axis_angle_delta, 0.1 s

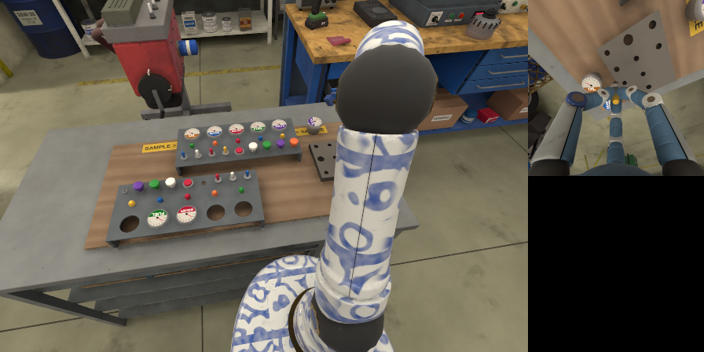R 484 -182 1032, 0 1 -100, 51 -86 -1, 3, tips 0 -10 145, 8 5 146, -8 5 145. Base. Camera 14 140 1542, 60 -9 -80, -14 -99 0

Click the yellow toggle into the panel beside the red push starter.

position: -0.1 5.5 0.2; rotation: 0.73 0.68 0.00 0.4; gripper: 1.5; thumb: 0.0 2.0 -1.2; index: -2.4 -1.4 -1.8; middle: 2.4 -1.4 -1.9
base: 0.0 0.0 0.0
